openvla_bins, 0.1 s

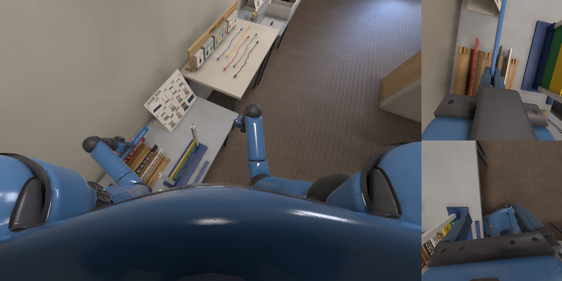R 184 -61 842, -2 30 95, 94 32 -8, 94. L -482 29 845, 18 4 98, 89 42 -18, 9. Base. Camera 1039, 0 -43 -90

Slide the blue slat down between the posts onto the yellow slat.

128 128 128 128 128 128 255 147 126 119 128 128 128 1 128 128 128
